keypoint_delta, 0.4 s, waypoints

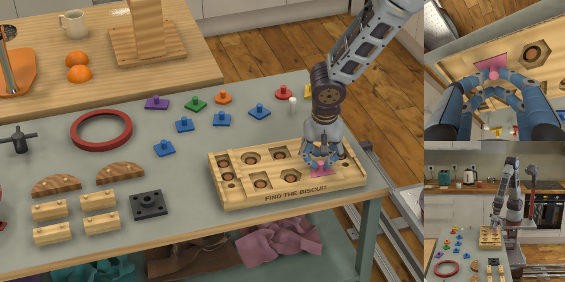R 215 1067 1255, 1 98 17, -100 0 8, 9, tips 18 -13 146, 18 12 147, -18 5 144, -18 -6 144. Base. Camera 1126, -3 62 78, 100 5 0

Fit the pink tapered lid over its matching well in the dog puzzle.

R500501500504500500495500500t500499500i500501500m500501500r500499500 B500500500
